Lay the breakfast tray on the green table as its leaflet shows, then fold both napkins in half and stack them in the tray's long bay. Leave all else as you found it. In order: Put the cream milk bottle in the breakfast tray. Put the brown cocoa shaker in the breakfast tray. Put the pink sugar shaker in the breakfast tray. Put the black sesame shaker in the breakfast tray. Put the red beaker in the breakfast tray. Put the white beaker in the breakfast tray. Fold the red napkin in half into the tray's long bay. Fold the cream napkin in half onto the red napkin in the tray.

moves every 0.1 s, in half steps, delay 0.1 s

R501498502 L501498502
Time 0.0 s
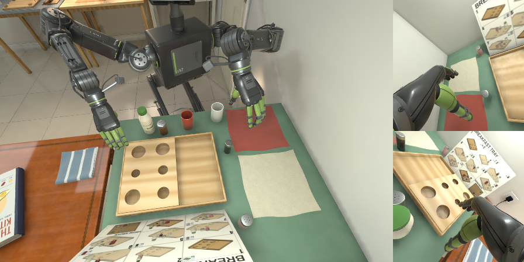C554 R421644352500600500550500413096t515488623i521606624m504606625r487607622l472604602e365575431 L536617352500600500450500587096t515512623i521394624m504394625r487393622l472396602e571594429

hold
R507498502500496500500
R516500500501492502500e491514484
R524500500504488502500e487526472
R533500501505482503500e484534463
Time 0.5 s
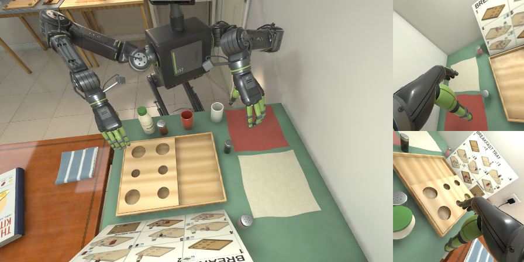C554 R423645352499600501553501415096t515488623i521606624m504606625r487607622l472604602e364576430 L536617352500600500450500587096t515512623i521394624m504394625r487393622l472396602e571594429

R539498503505476503500e484542456
R545496504504472502500e483552449
R548490504503470503500e485562442
R548486507503468503500e491570434
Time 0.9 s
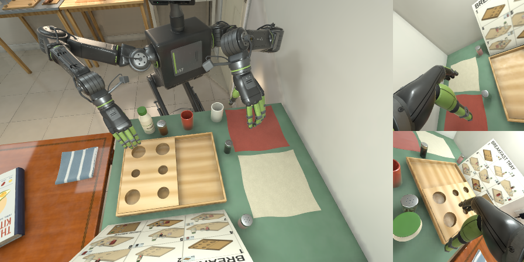C554 R431644352497600504568505427096t515488623i521606624m504606625r487607622l472604602e361585420 L536617352500600500450500587096t515512623i521394624m504394625r487393622l472396602e571594429

R547484509501466502500e497576432
R546480511500464500500e503580432
R542478512500464500500e511578433
R536476511502466499500e518578435
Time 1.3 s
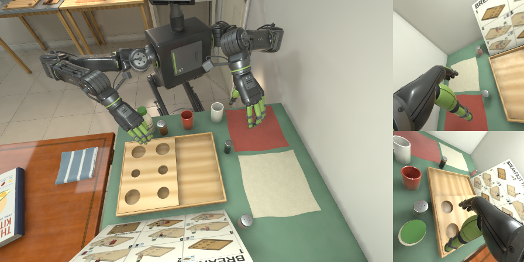C554 R441641354495600504584506447096t515488623i521606624m504606625r487607622l472604602e360601406 L536617352500600500450500587096t515512623i521394624m504394625r487393622l472396602e571594429

R530476511500468497500
R523476512497470497500
R518478511497472497500
R512480511499474496500e533564459
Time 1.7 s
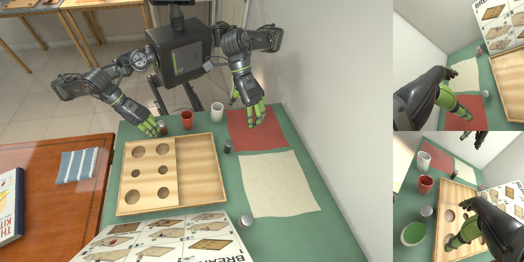C554 R447636356496600502595504468096t515488623i521606624m504606625r487607622l472604602e365619392 L536617352500600500450500587096t515512623i521394624m504394625r487393622l472396602e571594429

R509484511499478496500e537560463
R505488509500482497500e531548471
R502490506499486498500e526534478
R502494506499488498500e523528483
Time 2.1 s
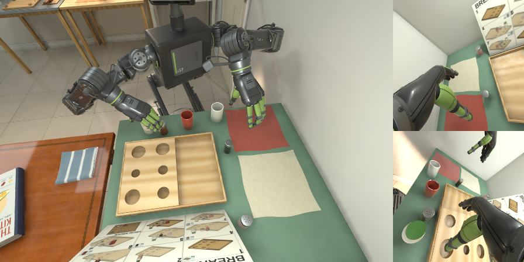C554 R448633357499600501599501483096t515488623i521606624m504606625r487607622l472604602e372631384 L537617352500600500450500587096t515512623i521394624m504394625r487393622l472396602e571594429

R501494504
R500496503500498500500
hold
hold
R503498503
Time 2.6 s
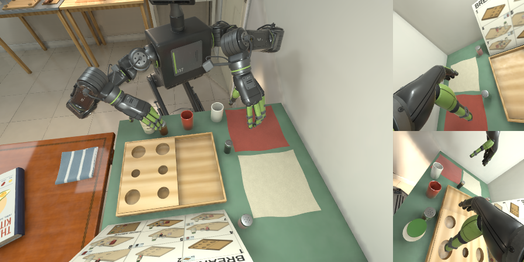C554 R448633357500600500599500487096t515488623i521606624m504606625r487607622l472604602e375634382 L536617352500600500450500587096t515512623i521394624m504394625r487393622l472396602e571594429

hold
L500488503
L500460503
L500430503
L501406504
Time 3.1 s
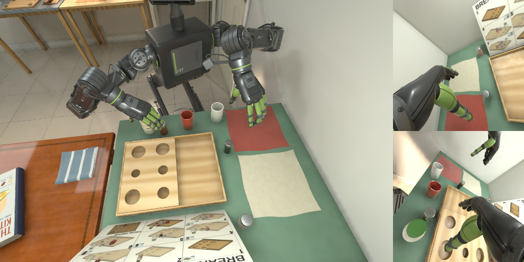C554 R449633357500600500599500487096t515488623i521606624m504606625r487607622l472604602e375634382 L536613352500600500450500587096t515512623i521394624m504394625r487393622l472396602e570592429

L501394504
L500390503
L501394502
L503408503
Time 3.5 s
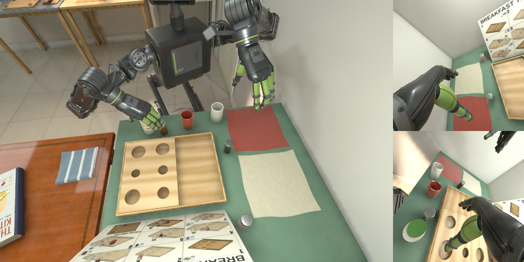C554 R448633357500600500599500487096t515488623i521606624m504606625r487607622l472604602e375634382 L536592352500600500450500587096t515512623i521394624m504394625r487393622l472396602e561581429

L501428504e447452511
L501462504e468470512
Le490490503
hold
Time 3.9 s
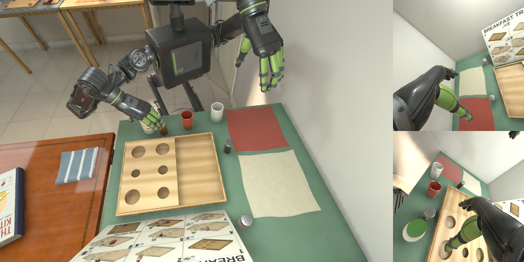C554 R448633357500600500599500487096t515488623i521606624m504606625r487607622l472604602e376634382 L536577352500600501450499587096t515512623i521394624m504394625r487393622l472396602e551572431

hold
L501498502
hold
R500492503 L500492503
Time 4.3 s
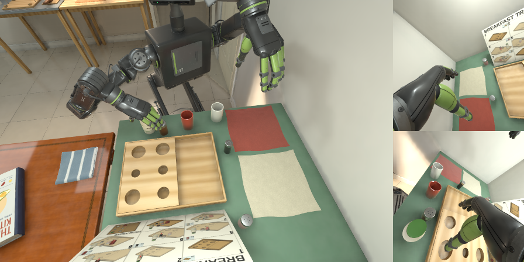C554 R448633357500600500599500487096t515488623i521606624m504606625r487607622l472604602e375634382 L537577352500600500450500587096t515512623i521394624m504394625r487393622l472396602e551572431

R500480503e500488500 L501482504e500482500
R501466502e501472502 L501468504e503468500
R501454502e500458500 L501454504e499458498
R503446503e502454496 L503446503e489454499
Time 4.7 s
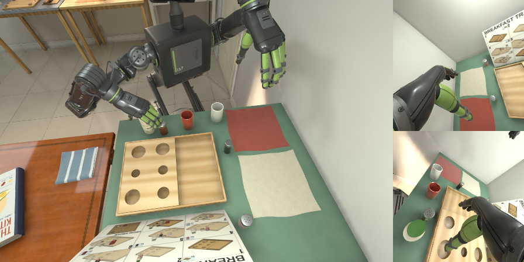C554 R448629357500600500599500487096t515488623i521606624m504606625r487607622l472604602e376631381 L536573352500600500450500587096t515512623i521394624m504394625r487393622l472396602e551568431

R501446502e502454496 L500446503e487452500
R501454502e500458500 L500454503e494456500
R501456504e498460501 L500458503e497458500
R501456504e498460501 L503458503e499460498
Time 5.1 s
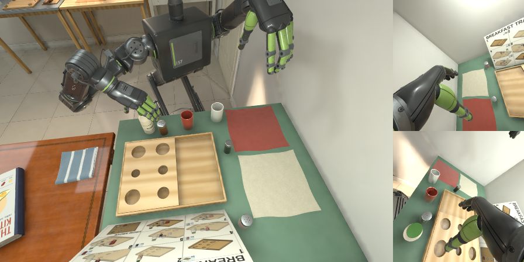C554 R448618357500600500599500487096t515488623i521606624m504606625r487607622l472604602e376621381 L536562352500600500450500587096t515512623i521394624m504394625r487393622l472396602e549558431

R501456502e498458501 L501456504e499460498
R501456502e498458501 L501458504e499458498
R501456502e498460501 L501458504e500458500
R501458504e497460503 L501458504e500460500
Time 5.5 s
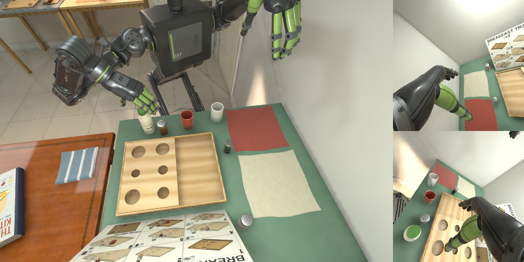C554 R448609357500600500599500487096t515488623i521606624m504606625r487607622l472604602e376612381 L536553352500600500450500587096t515512623i521394624m504394625r487393622l472396602e550549431

R501464504e497464505 L501464504e504464499
R500476503e495474507 L501478504e509474498
R501490502e498490504
Re498498501 L501498502
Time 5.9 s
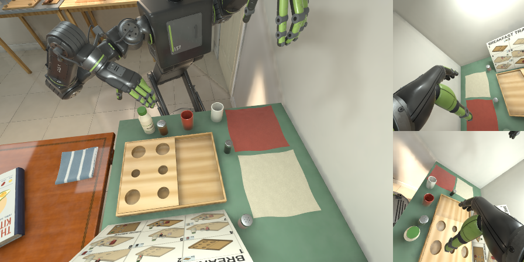C554 R448602357500600500599500487096t515488623i521606624m504606625r487607622l472604602e376604381 L536546352500600500450500587096t515512623i521394624m504394625r487393622l472396602e551541431

hold
hold
hold
B500500498
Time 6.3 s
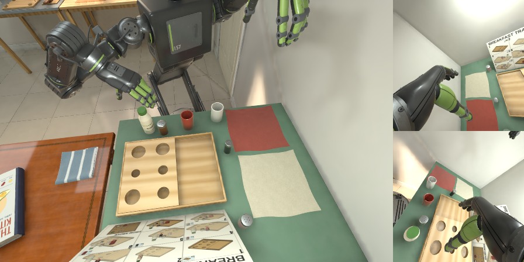C554 R448602357500600500599500487096t515488623i521606624m504606625r487607622l472604602e376604382 L536546352500600500450500587096t515512623i521394624m504394625r487393622l472396602e551541431

B501500490
B503501478
B505501465
B507501453
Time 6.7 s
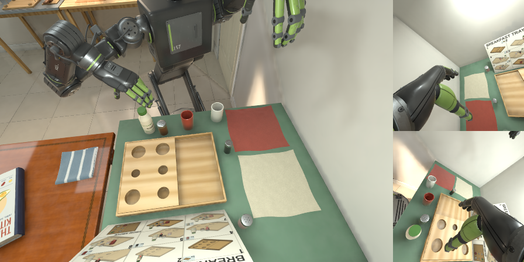C554 R445602358500600500599500484096t515488623i521606624m504606625r487607622l472604602e373604384 L533546350500600500453500588096t515512623i521394624m504394625r487393622l472396602e550541428

B508502443
B509502435
B510502430
L502496506 B510502426
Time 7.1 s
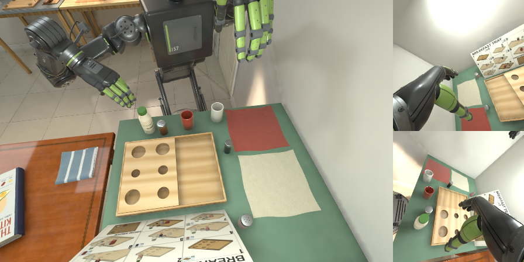C554 R429602361500600500595500468096t515488623i521606624m504606625r487607622l472604602e362604399 L514546339500600500468500595096t515512623i521394624m504394625r487393622l472396602e544541413

B510501424
B510501425
B510502430
B509502436
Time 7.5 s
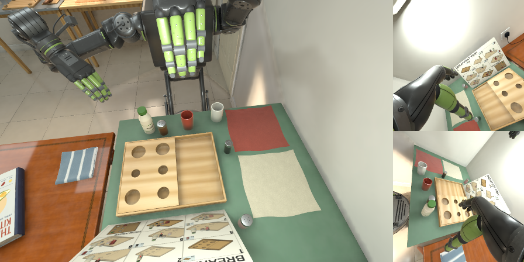C554 R408602371500600500585500447096t515488623i521606624m504606625r487607622l472604602e351604423 L486546330500600500491500600096t515512623i521394624m504394625r487393622l472396602e532541395

B508501443
B507501453
B505501465
B503501477
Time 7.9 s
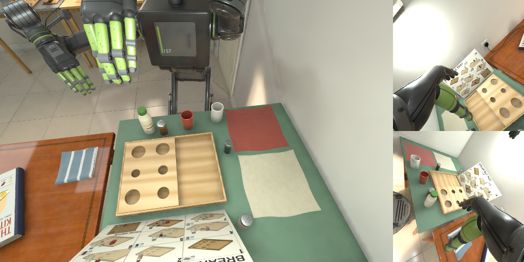C554 R393602381500600500575500433096t515488623i521606624m504606625r487607622l472604602e347604442 L463546327500600500508500600096t515512623i521394624m504394625r487393622l472396602e520541384

B501501490
hold
hold
hold
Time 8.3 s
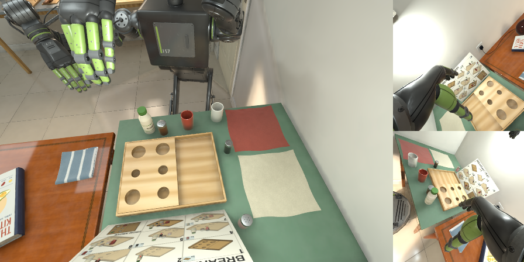C554 R390602384500600500572500430096t515488623i521606624m504606625r487607622l472604602e347604447 L458546327500600500512500599096t515512623i521394624m504394625r487393622l472396602e517541381

hold
R528508499500494500500t500504501i500496501m500495500r500495500l500497502
R557518496500488500500t500511501i500488501m500488500r500488500l500491505
R580526492500486500500i500487501m500488500r500488500
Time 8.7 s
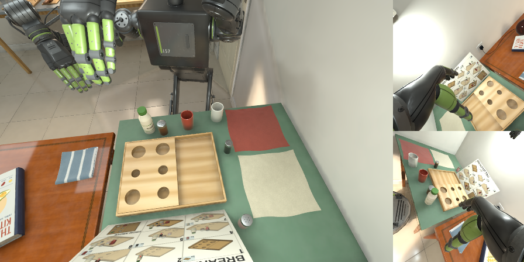C554 R392603384500600500573500432096t515489623i521605625m504605625r487606622l472604602e347605446 L458546327500600500512500599096t515512623i521394624m504394625r487393622l472396602e517541381

R593530492500482500500t500513500i500488500m500488500r500488500l501491504
R599534492500480500500i500494500m500494500r500494500l501492503
R596538492500482500500t500512501i500495500r500494500
R593542492499482498500t500505500i500496500m500496500r500496500l500495501
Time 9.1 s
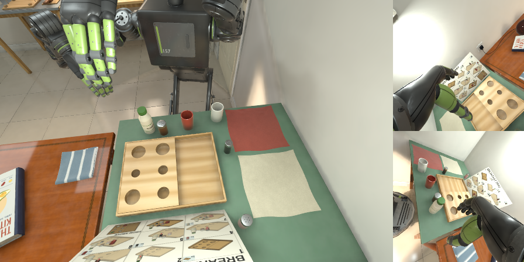C554 R411610382500600501581501442072t515503624i521589626m504591625r488591622l473593608e351610433 L458546327500600500512500599096t515512623i521394624m504394625r487393622l472396602e517541381

R591546493499480498500t500512500i500495500r500496500
R584552494497480500500t501525496i500488499m500492499
R574554495498482501500t500503500i500498500m500498500
R553550497500486500500t500491500i500503500
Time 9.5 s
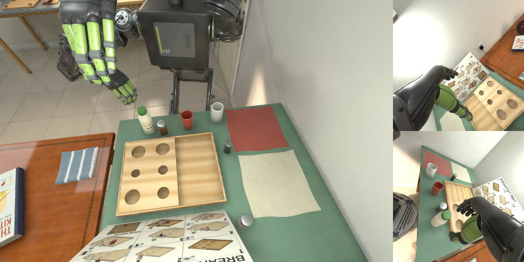C554 R430621380500600500589500454052t515518624i521583625m504586625r488586622l473587609e360618421 L458546327500600500512500599096t515512623i521394624m504394625r487393622l472396602e517541381

R530542501499490498500
R511524501
R504506502
R503498500500500500500
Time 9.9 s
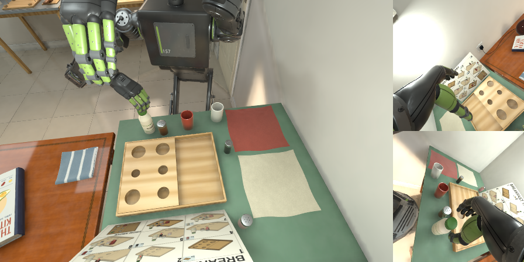C554 R438630379500600500592500461061t515510624i521585625m504586625r488586622l473588609e364624420 L458546327500600500512500599096t515512623i521394624m504394625r487393622l472396602e517541381

Rt500499500
R504500502t500503500i500496500m500496500r500496500l500496500
R504516502t500509500m500498500 L504498502
R504532502t500503500m500496500
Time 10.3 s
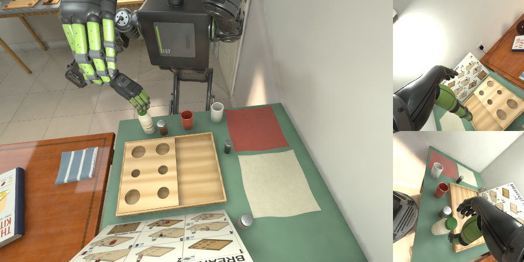C554 R438630379500600500592500461061t515509624i521585625m504585625r488585622l473587609e364624419 L458546327500600500512500599096t515512623i521394624m504394625r487393622l472396602e517541381

R503544503t500511500i500495500m500497500
R503548503t500498500i500499500m500498500
R503540503
R504528502i500502500e505518515
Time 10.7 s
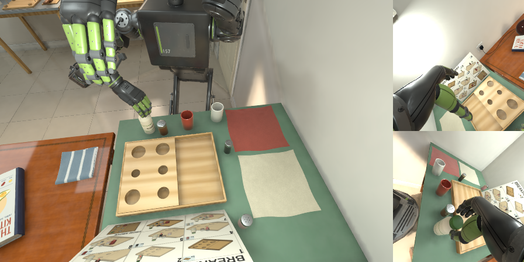C554 R438639379500600500592500461047t515518624i521579625m504581625r488582622l473583609e364628424 L458546327500600500512500599096t515512623i521394624m504394625r487393622l472396602e517541381

R503512500500500500500
R501502502
hold
hold
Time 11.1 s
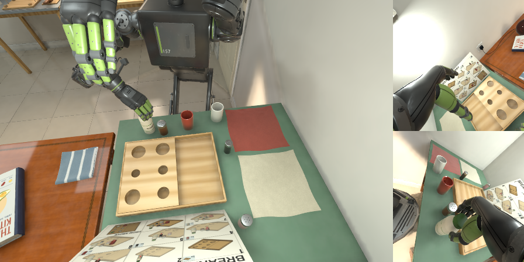C554 R439643379500600500592500461053t515513624i521581625m504581625r488582622l473583609e364630426 L458546327500600500512500599096t515512623i521394624m504394625r487393622l472396602e517541381

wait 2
R504496502
hold
R504496502
hold
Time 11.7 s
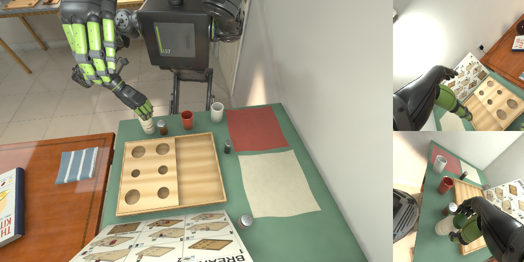C554 R439643379500600500592500461053t515513624i521581625m504581625r488582622l473583609e364630426 L458546327500600500512500599096t515512623i521394624m504394625r487393622l472396602e517541381

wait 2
Rt500505500i500495500m500495500r500495500l500494500
hold
Rt500505500i500495500m500495500r500495500l500494500
Rt500504500i500495500m500495500r500495500l500494500
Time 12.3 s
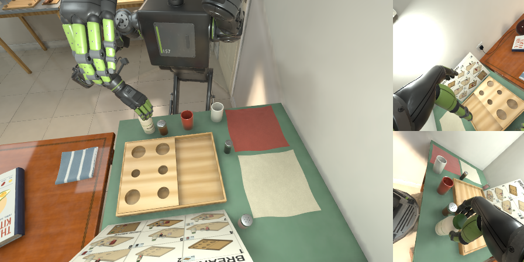C554 R439643379500600500592500461047t515516624i521578625m504577625r488579622l473579609e364630426 L458546327500600500512500599096t515512623i521394624m504394625r487393622l472396602e517541381

Rt500504500i500495500m500495500r500495500l500494500
Rt500504500i500495500m500495500r500495500l500495500
Rt500504500i500495500m500495500r500495500l500495500
Rt500504500i500495500m500495500r500495500l500495500
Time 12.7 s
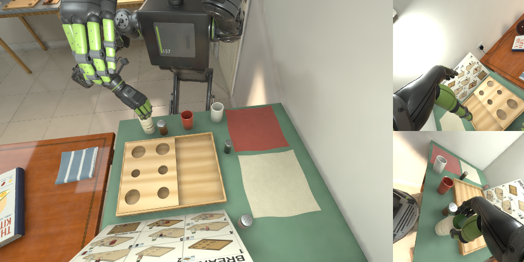C554 R439643379500600500592500461036t515520624i521572625m504572625r488573622l472572609e364630426 L458546327500600500512500599096t515512623i521394624m504394625r487393622l472396602e517541381

Rt500504500i500495500m500499500r500495500l500495500
Rt500504500i500495500m500501500r500495500l500495500
Rt500499500i500494500r500495500l500495500
Rt500508498i500495499m500496499r500495500l500498500
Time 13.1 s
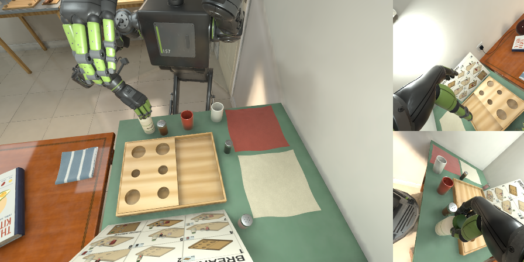C554 R439643379500600500592500461030t515524625i521567626m504570626r488567622l472566609e364630426 L458546327500600500512500599096t515512623i521394624m504394625r487393622l472396602e517541381

Rt501516496i500492497m500494498
Rt501513497i500495498m500495499
Rt501514497i499493498
Rt501515496i499491497m500494498
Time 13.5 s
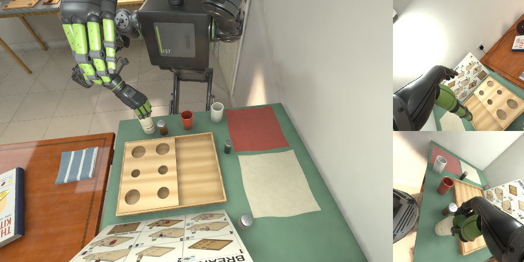C554 R439643379500600500592500461027t515525624i521566625m504569625r488562622l472564609e364630426 L458546327500600500512500599096t515512623i521394624m504394625r487393622l472396602e517541381

Rt501516496i499490497
Rt502517496i500489497m500492498r500499500l500499500
hold
R502484496501502502500
R501460486501504502500
R501442465500508500500t501517495i499490497m501492497
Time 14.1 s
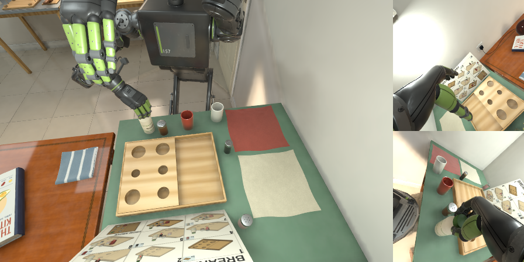C554 R439642379500600500592500461025t515527624i522565625m503568626r488561622l472563609e364630425 L458546327500600500512500599096t515512623i521394624m504394625r487393622l472396602e517541381

R502438435498510501500t501519494i499489497m501491497
R503446414498510501500t501522493i499487496
R500456405500512500500t502523492m501490496
R498462402500512500500
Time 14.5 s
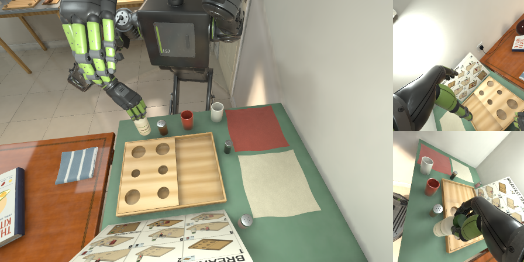C554 R439630366500600501589501455024t516527624i522565625m504568626r488561622l472563609e369624413 L458546327500600500512500599096t515512623i521394624m504394625r487393622l472396602e517541381

R499468401497512500500
R501472399497512500500
R500478398498512501500
R498482396497512500500
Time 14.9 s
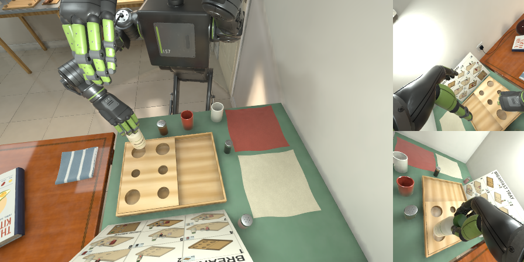C554 R438624344500600501585501447023t516528624i522565625m504569626r488561622l472563609e377618401 L458546327500600500512500599096t515512623i521394624m504394625r487393622l472396602e517541381

R500486395497512500500
R500490395497512500500
R500496398496512501500t501521493
R499506401497512503500
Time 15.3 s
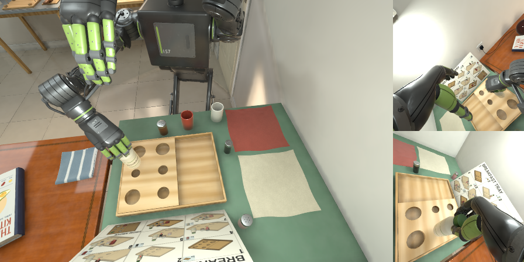C554 R438622320500600502580501440023t516528624i522565625m504569626r488561622l472563609e387610390 L458546327500600500512500599096t515512623i521394624m504394625r487393622l472396602e517541381

R499514403497510500500
R500526423497510500500
R501536455497508503500
R500532482497506503500
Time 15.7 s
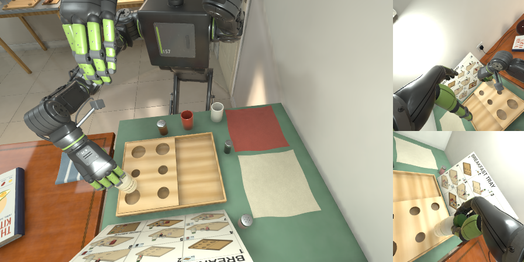C554 R437626300500600502575501434023t516528624i522565625m504569626r488561622l472563609e401601383 L458546327500600500512500599096t515512623i521394624m504394625r487393622l472396602e517541381

R499514496
hold
hold
hold
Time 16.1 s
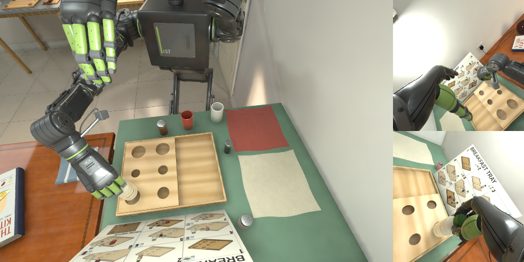C554 R437630297499600501573501432023t516528624i522565625m504569626r488561622l472563609e403601382 L458546327500600500512500599096t515512623i521394624m504394625r487393622l472396602e517541381

R503498503
R504502502
R504506502m501489496r500499500
R506508500
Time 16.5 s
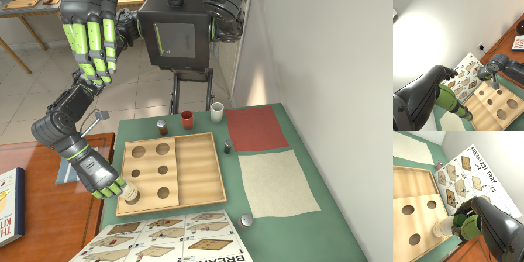C554 R437631297499600501573501432023t516528624i522565625m504569626r488561622l472563609e403602382 L458546327500600500512500599096t515512623i521394624m504394625r487393622l472396602e517541381

R506508500
R504506502
R501506502
R501506502
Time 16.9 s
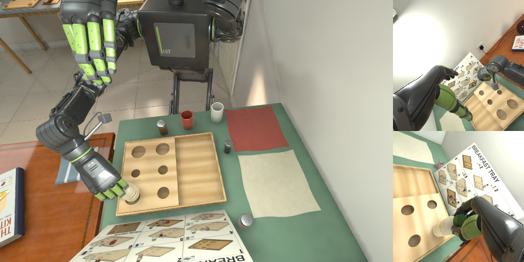C554 R438634297499600501573501432023t516528624i522565625m504569626r488561622l472563609e403603382 L458546327500600500512500599096t515512623i521394624m504394625r487393622l472396602e517541381

R503508503
R503508503
R501506504
R501508504
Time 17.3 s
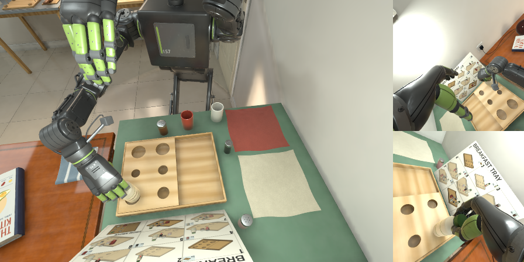C554 R438636297499600500573501432023t516528624i522565625m504569626r488561622l472563609e403604382 L458546327500600500512500599096t515512623i521394624m504394625r487393622l472396602e517541381

R501496502i498487496m500488495r500497499
R500496503
hold
hold
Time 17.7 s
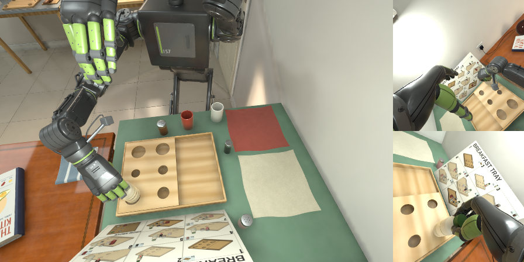C554 R438636297499600501573501432023t516528624i521565625m504568626r487560622l472563609e404604382 L458546327500600500512500599096t515512623i521394624m504394625r487393622l472396602e517541381

Rr500500499
hold
hold
R501484502t500521493r501498499
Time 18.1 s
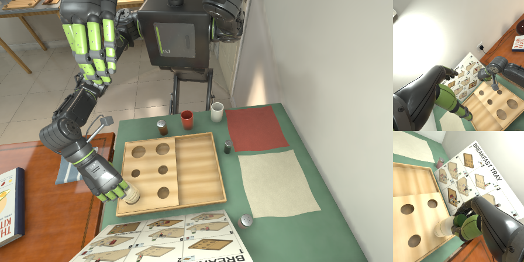C554 R438636297499600501573501432023t516528624i521565625m503568625r487560621l472563609e403604382 L458546327500600500512500599096t515512623i521394624m504394625r487393622l472396602e517541381

R501472502
R503468503
R502474506
R501482504
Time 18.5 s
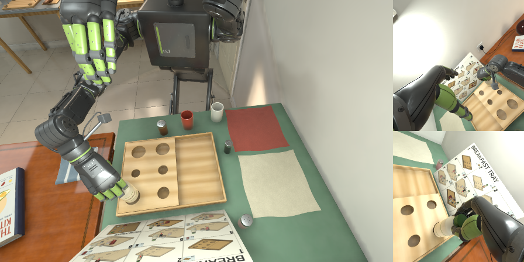C554 R438632297499600501573501432023t516528624i521564625m503568625r488560621l472563609e404602382 L458546327500600500512500599096t515512623i521394624m504394625r487393622l472396602e517541381

hold
hold
Rr500499500
R503496503
R503500500
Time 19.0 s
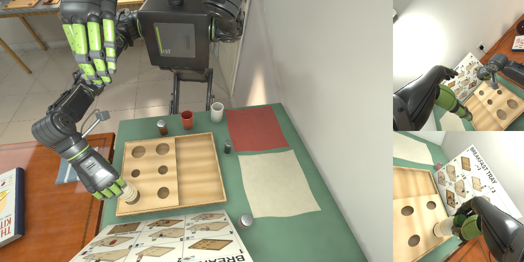C554 R438631297499600501573501432023t516528624i521564625m503568625r488560621l472563609e404601382 L458546327500600500512500599096t515512623i521394624m504394625r487393622l472396602e517541381

R503504500
R502506499
R502506499
R503506497
